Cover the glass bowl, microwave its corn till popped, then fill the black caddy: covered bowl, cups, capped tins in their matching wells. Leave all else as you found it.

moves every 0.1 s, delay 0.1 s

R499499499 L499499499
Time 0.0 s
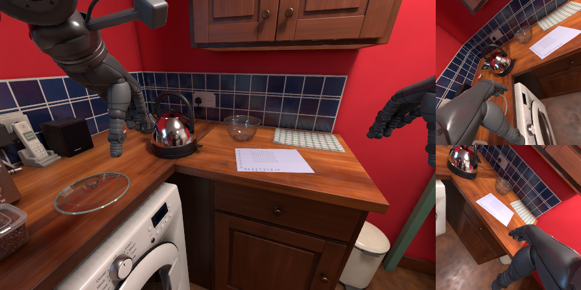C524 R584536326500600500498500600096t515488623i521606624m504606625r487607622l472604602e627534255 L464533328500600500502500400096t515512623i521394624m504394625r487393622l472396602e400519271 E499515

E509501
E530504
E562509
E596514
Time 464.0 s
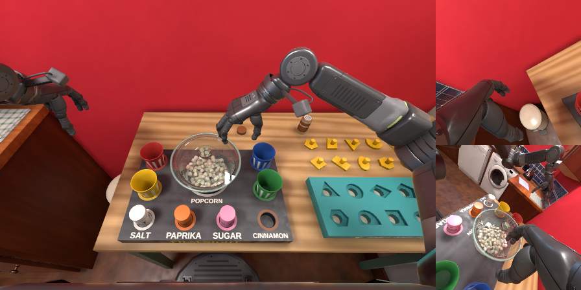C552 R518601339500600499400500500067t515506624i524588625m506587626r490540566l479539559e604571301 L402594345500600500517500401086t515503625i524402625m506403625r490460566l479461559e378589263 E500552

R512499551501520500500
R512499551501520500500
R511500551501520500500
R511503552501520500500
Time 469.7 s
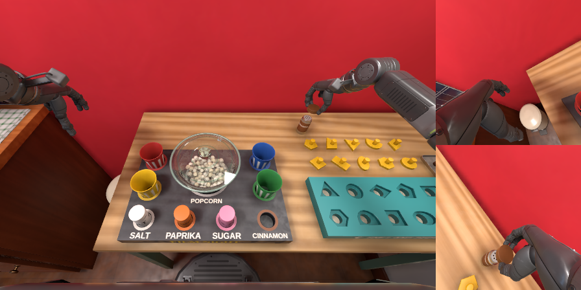C552 R593617385500600500463500593035t515520624i524570626m506569625r490543556l478542551e619570287 L402594345500600500517499401086t515503625i524402625m506403625r490460566l479461559e377589263 E500552

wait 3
R499499499
R498499499
hold
hold
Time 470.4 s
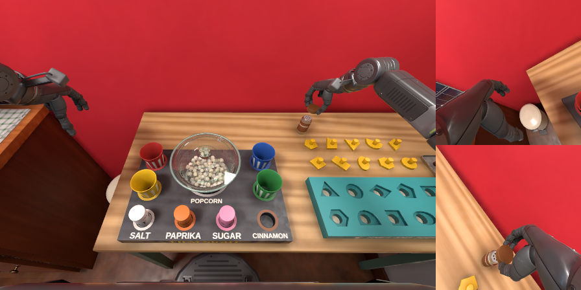C552 R592617385501600500463500593035t515520624i524570626m506569625r490543556l478542551e619570287 L402594345500600500517500401086t515503625i524402625m506403625r490460566l479461559e377589263 E500552

hold
R501508499
R501517500
R500519500
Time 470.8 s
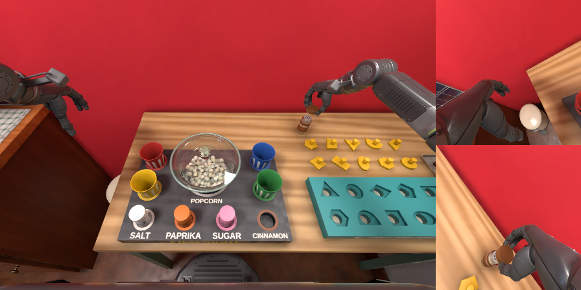C552 R592621385501600500463501593035t515520624i524570626m506569625r490543556l478542551e619572287 L402594345500600500517500401086t515503625i524402625m506403625r490460566l479461559e377589263 E500552

R500514500
R500512500
R500511499
R500511499
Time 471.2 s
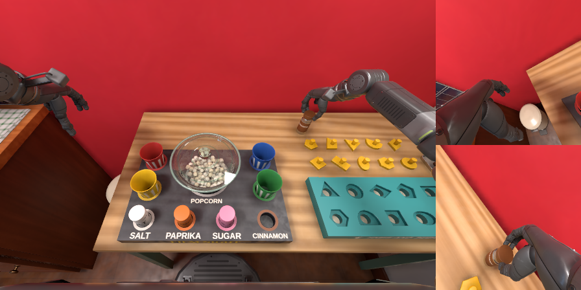C552 R592626385500600500463500593035t515520624i524570626m506569625r490543556l478542551e618574287 L402594345500600500517500401086t515503625i524402625m506403625r490460566l479461559e377589263 E500552

R500510499
R500506499
hold
hold
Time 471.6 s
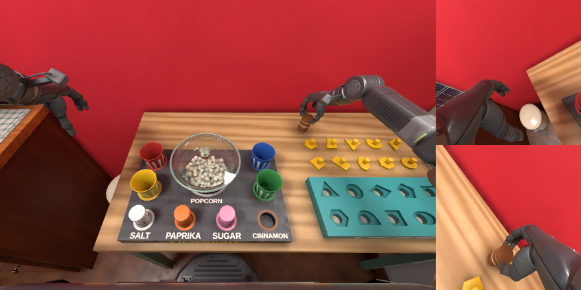C552 R592629385500600500463500593035t515520624i524570626m506569625r490543556l478542551e617576288 L402594345500600500517500401086t515503625i524402625m506403625r490460566l479461559e377589263 E500552

Rt501513498i499492498m500493498
Rt500504499i500497499m500498499
Rt500499500i500501500m500501500
Rt500499500i500502500
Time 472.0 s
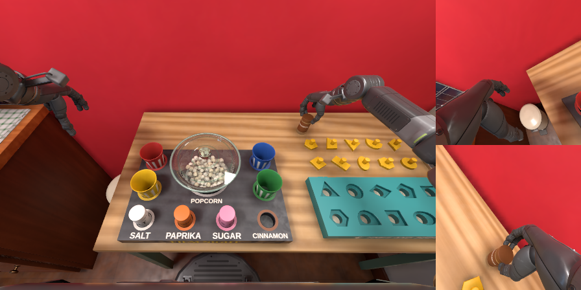C552 R592629385501600500463500593037t515518624i525570625m506570625r490543556l478542551e617576288 L402594345500600500517500401086t515503625i524402625m506403625r490460566l479461559e377589263 E500552

Rt500499500i500502500m500502500
Rt500498500i500503500m500502500
Rt500495500i500507500m500508500r500499501l500499501
Rt500494500i499508500m500509500r500499502
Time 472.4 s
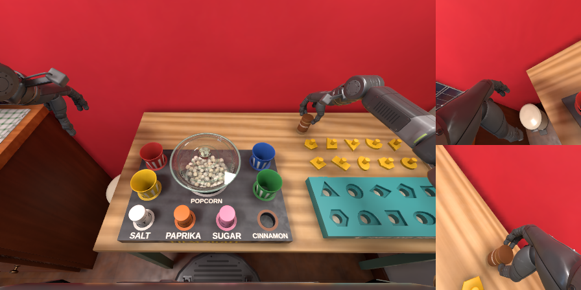C552 R592629385501600500463500593043t515516624i525574626m506573625r490543556l478542551e617576288 L402594345500600500517500401086t515503625i524402625m506403625r490460566l479461559e377589263 E500552

Rt500497500r500498506l501498505
Rm500503500r500499504l500499503
Rr500497504l501498506
Rr500498503
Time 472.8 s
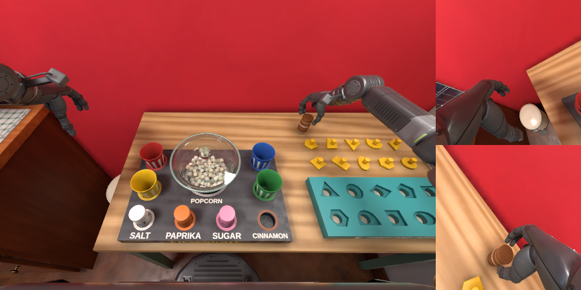C552 R592629385501600500463500593053t515513624i524580625m506580625r490540561l478540555e617576288 L402594345500600500517500401086t515503625i524402625m506403625r490460566l479461559e377589263 E500552

R500498499r500499503l501499504
R500493499r500500502
R500487499
R501486499r500501501
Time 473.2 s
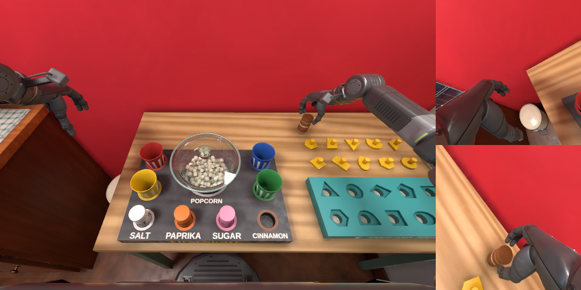C552 R592627385501600500463500593053t515513624i524580625m506580625r490539564l479539559e617575287 L402594345500600500517500401086t515503625i524402625m506403625r490460566l479461559e377589263 E500552

R501488497r500501501
R504493490500500501500r500501501
R507496482r500500501
R509499478
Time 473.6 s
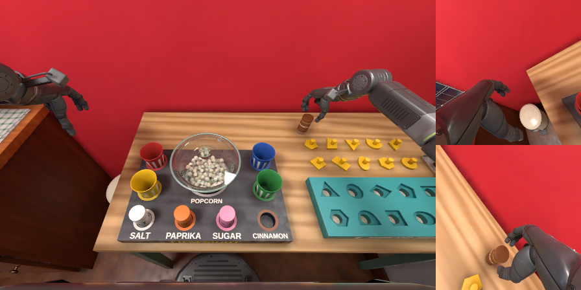C552 R594624382500600500463500593053t515513624i524580625m506580625r490540565l479539559e621574284 L402594345500600500517499401086t515503625i524402625m506403625r490460566l479461559e377589262 E500552

R507500481
R504506489
R501512496
R500514499
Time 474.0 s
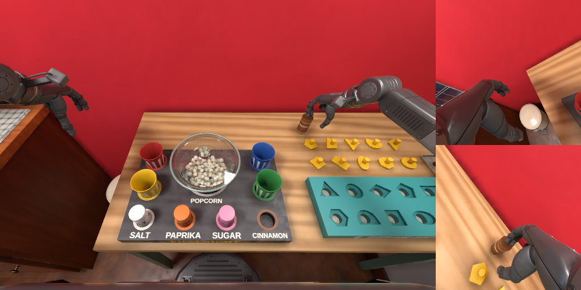C552 R595626377499600500463499593052t515513624i524580625m506580625r490540566l479539559e624574280 L402594345500600500517500401086t515503625i524402625m506403625r490460566l479461559e377589263 E500552

R500515499e499502500
R501516498
Rm500503501
hold
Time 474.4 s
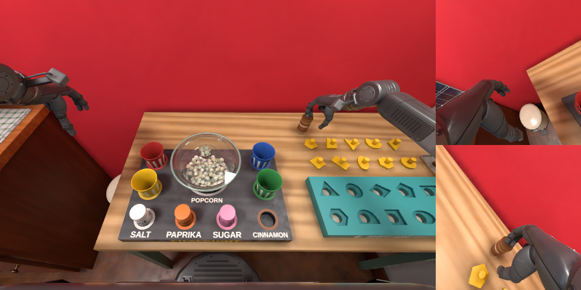C551 R596627379498600503463497593051t515513624i523579625m506579624r490540566l479539559e624574281 L402594346500600500517500401086t515503625i524402625m506403625r490460566l479461559e378589264 E500552

Ri501503501
R501513498m500504502
R501506498i501504501
R500499498
R500494499m500504501
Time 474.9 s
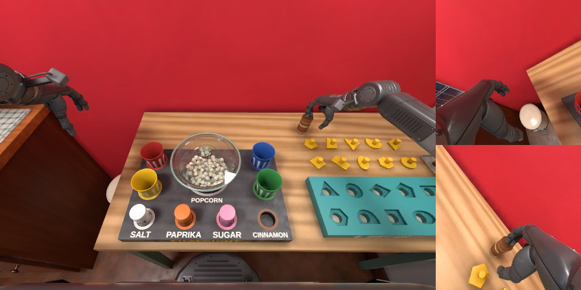C551 R596626378499600502463498593053t515513624i524581626m506580625r490540566l479539559e624573280 L402594346500600500517500401086t515503625i524402625m506403625r490460566l479461559e378589264 E500552

R499490501i500501500m501503501
R496491508i499499500m501500500
R493495515i499498499m500498499
R492499517
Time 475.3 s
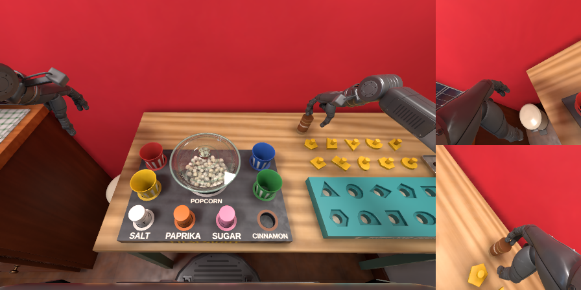C552 R594624379500600500463500593055t515513624i524582626m507583626r490540566l479539559e622573283 L402594345500600500517500401086t515503625i524402625m506403625r490460566l479461559e377589263 E500552

R493500516i500499500m500498499
R497506509m500499500
R499511502
R501513498
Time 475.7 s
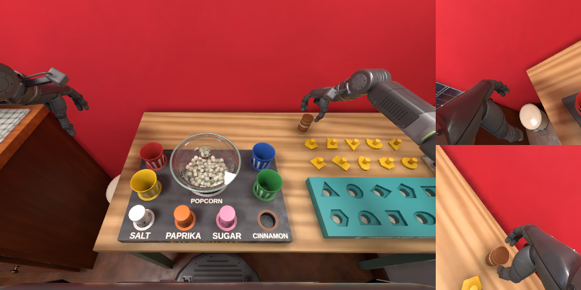C552 R592626385500600499463500593053t515513624i524581626m507580625r490540566l479539559e618574287 L402594345500600500517499401086t515503625i524402625m506403625r490460566l479461559e377589262 E500552

R500510498
R500505499
hold
R500500499
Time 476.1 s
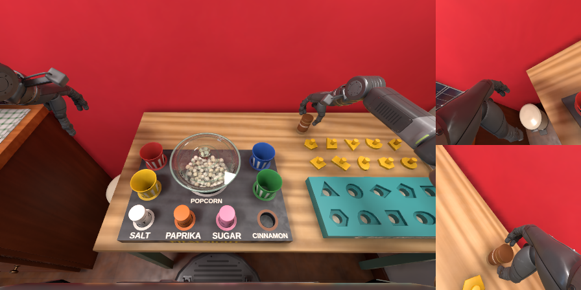C552 R592629385500600500463500593053t515513624i524580626m506580625r490540566l479539559e618576287 L402594345500600500517500401086t515503625i524402625m506403625r490460566l479461559e377589263 E500552

hold
Rt500503500i500497500m500497500
Rt500505500i500495500m500495500
Ri500495500m500495500
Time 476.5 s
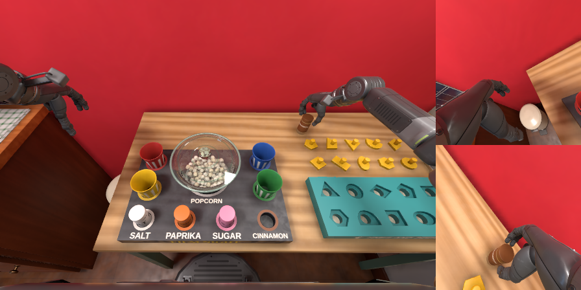C552 R592630385500600500463500593050t515514624i524579626m506579625r490540566l479539559e618576287 L402594345500600500517500401086t515503625i524402625m506403625r490460566l479461559e377589263 E500552

Rt500504500i500495500m500495500
Rt500504500i500494500m500495500
Rt500504500i500494500m500495500
Rt500504500i500494500m500495500
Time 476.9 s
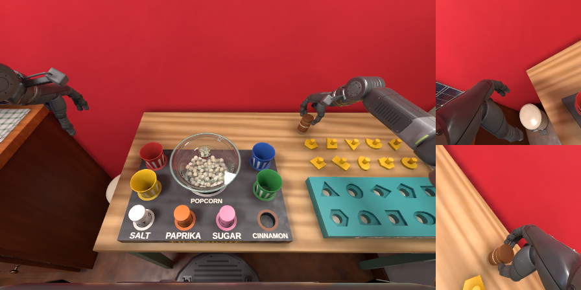C552 R592630385500600500463500593039t515519624i524573626m506573625r490540566l479539559e618576287 L402594345500600500517500401086t515503625i524402625m506403625r490460566l479461559e377589263 E500552

Rt500501500i500498500m500499500
Rt501511498i499495498m500496498r500501499l500500499
Rt502521495i499491497m500492497r500500497l500500498
Rt502527493i499487497m499489496l501500497
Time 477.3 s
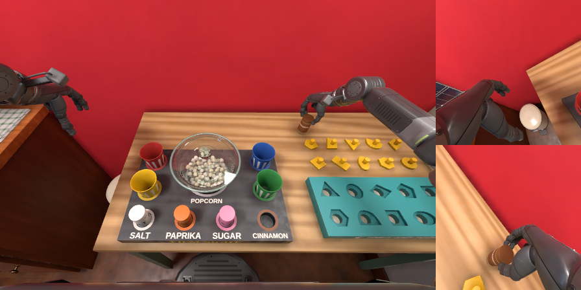C552 R592630385500600500463500593035t515521624i524571625m506571625r491540564l479539558e618576287 L402594345500600500517500401086t515503625i524402625m506403625r490460566l479461559e377589263 E500552

Ri499487497r500500497
Ri498485497m499488496r500500497l501501497
hold
Rt503525493r500500497l500500498
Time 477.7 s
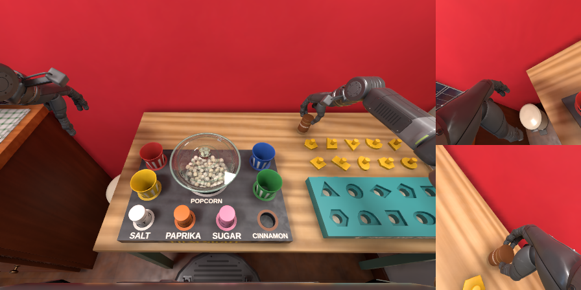C552 R592630385500600500463500593034t514521624i524570626m506570625r491540561l479540555e618576287 L402594345500600500517500401086t515503625i524402625m506403625r490460566l479461559e377589263 E500552

Rr499500497l500500498
R500496499
R499487498
R496477495500498500500r500501498l500501498
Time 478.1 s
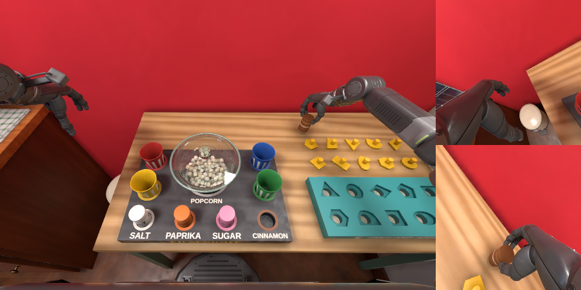C552 R592628384500600500463500593034t515521624i524570626m505570625r490540558l479540553e618575287 L402594345500600500517499401086t515503625i524402625m506403625r490460566l479461559e377589263 E500552

R487472484500494500500
R478471473500491500500e515487486
R471473465500488500500
R468476462500486500500r500502499l500501499
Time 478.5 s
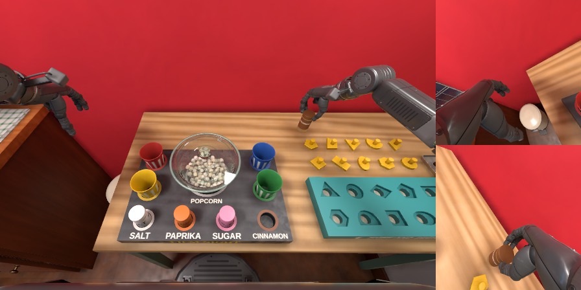C552 R584617375500600500452500588034t515521624i524570626m505570625r490541557l479541551e623570282 L402594345500600500517499401086t515503625i524402625m506403625r490460566l479461559e377589263 E500552

R466477461500486500500
R467478461499486500500
R467478461499486501500
R467478460500486501500
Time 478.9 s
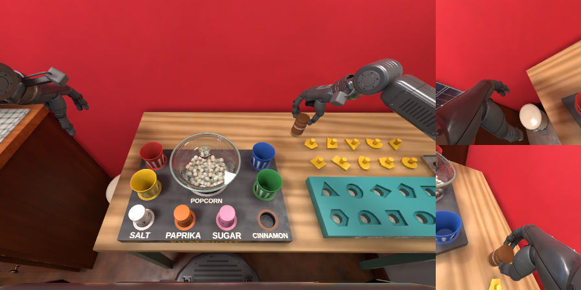C552 R569607358500600500434500575034t515521624i524570626m505570625r490542556l478541551e628568276 L402594345500600500517499401086t515503625i524402625m506403625r490460566l479461559e377589263 E500552

R467478460500486500500
R467477460499486500500
R466478461499486500500e501493500
R466478461500485501500e500490502
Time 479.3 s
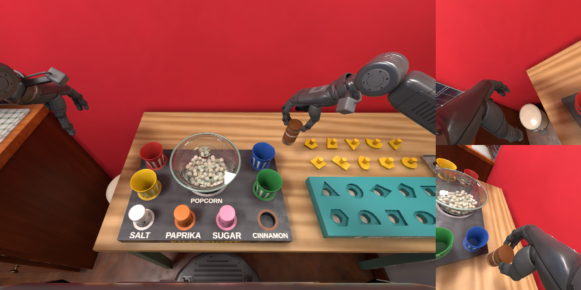C552 R557599343501600500422500562034t515521624i524570626m505570625r490542556l478541551e629565275 L402594345500600500517499401086t515503625i524402625m506403625r490460566l479461559e377589263 E500552

R467478462500486501500e498492505
R468479462499486500500
R469484464499487500500
R473494467499488500500
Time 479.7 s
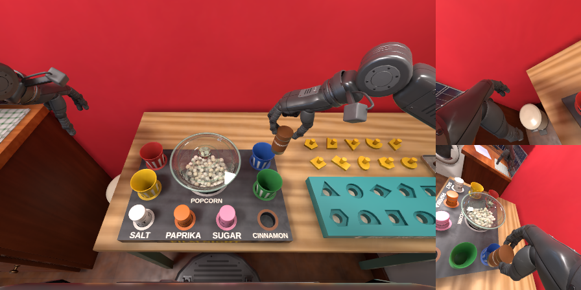C552 R543591328501600500411500545034t515521624i524570626m505570625r490542556l478541551e628563278 L402594345500600500517500401086t515503625i524402625m506403625r490460566l479461559e377589263 E500552

R483505479500492501500
R493513491
R499511498
R501504499499500500500
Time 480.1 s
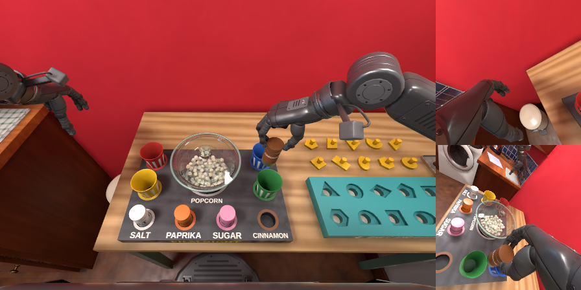C552 R538595322500600500408500539034t515521624i524570626m505570625r490542556l478541551e627565278 L402594345500600500517500401086t515503625i524402625m506403625r490460566l479461559e378589263 E500552

hold
hold
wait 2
R501499500
R502499500
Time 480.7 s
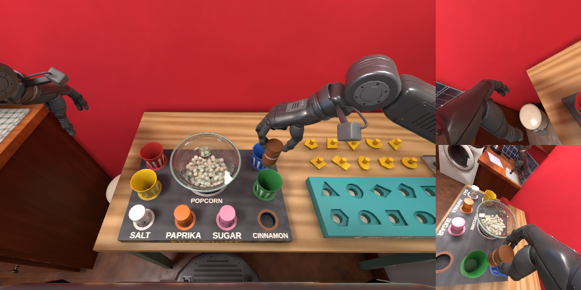C552 R538595323500600500408500539034t515521624i524570626m505570625r490542556l478541551e627565278 L402594345500600500517500401086t515503625i524402625m506403625r490460566l479461559e377589263 E500552

hold
Rt501525493i498485496m501489497r499501500
hold
hold
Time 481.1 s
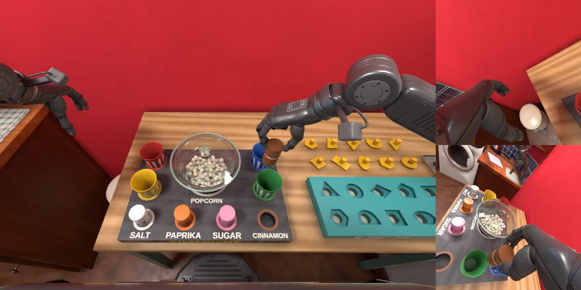C552 R539595323500600500408500539034t514521624i524570626m507571625r490543556l478541551e627565278 L402594345500600500517500401086t515503625i524402625m506403625r490460566l479461559e377589263 E500552

hold
hold
B499500500
B497500500
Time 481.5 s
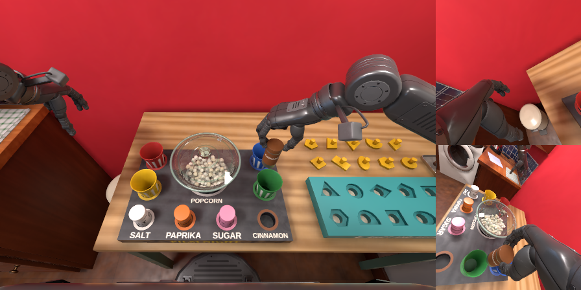C552 R539595323500600500408500539034t513521624i524570626m507571625r490543556l478541551e627565278 L402594345500600500517500401086t515503625i524402625m506403625r490460566l479461559e377589263 E500552

Rt504525493m499488496 B495500500
B494500500
B493500500
B492500500
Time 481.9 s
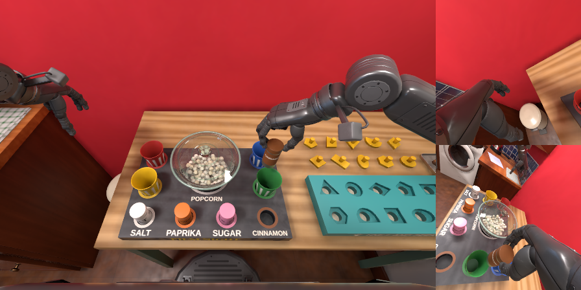C552 R539595323500600500408500539034t514521624i524570626m506570625r490543556l478541551e627565278 L402594345500600500517500401086t515503625i524402625m506403625r490460566l479461559e377589263 E500552

B491500500
B490500500
B489500500
B489500500
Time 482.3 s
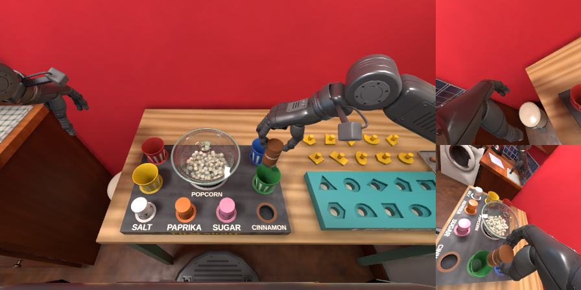C552 R539595323500600500408500539034t514521624i524570626m506570625r490543556l478541551e627565278 L402594345500600500517499401086t515503625i524402625m506403625r490460566l479461559e377589263 E500552

B489500500
B490500500
B491500500
B491500500
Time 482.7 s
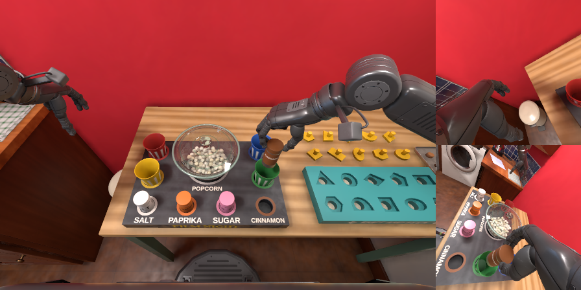C552 R539595323500600500408500539034t514521624i524570626m506570625r490543556l478541551e627565279 L402594346500600500517500401086t515503625i524402625m506403625r490460566l479461559e377589264 E500552

B492500500
B493500500
B494500500
B496500500
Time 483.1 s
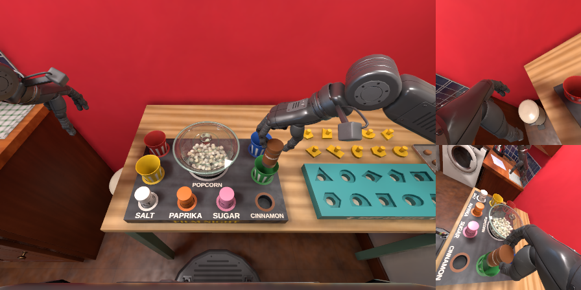C552 R539595323500600500408500539034t514521624i524570626m506570625r490543556l478541551e627565278 L402594345500600500517500401086t515503625i524402625m506403625r490460566l479461559e377589263 E500552

B498500500
hold
Rt504525493 B499500500
B497500500
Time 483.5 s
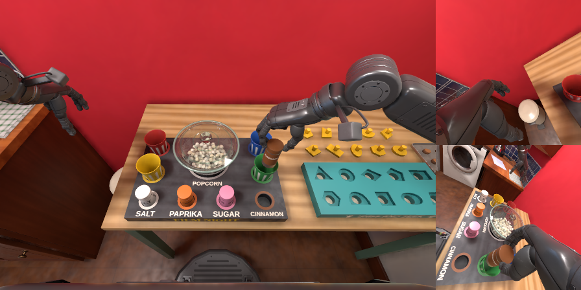C552 R539595323500600500408500539034t515521624i524570626m506570625r490543556l478541551e627565278 L402594345500600500517500401086t515503625i524402625m506403625r490460566l479461559e377589263 E500552

B496500500
B494500500
B493500500
B492500500
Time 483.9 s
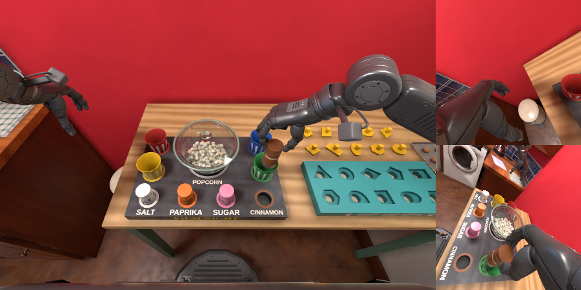C552 R539595323500600500408500539034t516521624i524571626m506570625r490543556l478541551e627565278 L402594345500600500517500401086t515503625i524402625m506403625r490460566l479461559e377589263 E500552

B491500500
B490500500
B489500500
B490500500
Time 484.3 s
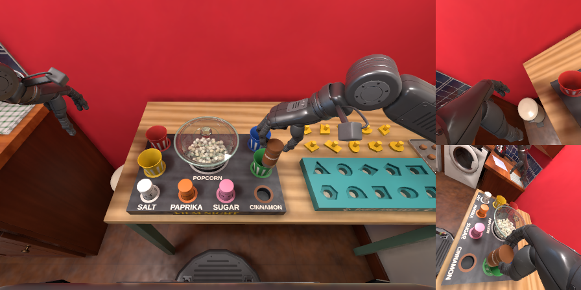C552 R539595323500600500408500539034t516521624i524571626m506570625r490543556l478541551e627565278 L402594345500600500517499401086t515503625i524402625m506403625r490460566l479461559e377589263 E500552

B490500500
B490500500
B490500500
B491500500
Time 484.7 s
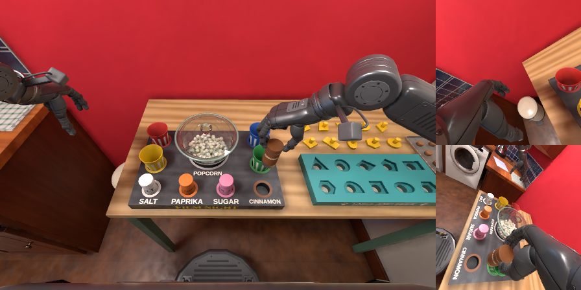C552 R539595323500600500408500539034t516521624i524571626m506570625r490543556l478541551e627565278 L402594345500600500517500401086t515503625i524402625m506403625r490460566l479461559e377589263 E500552

B492500500
B492500500
B494500500
B496500500
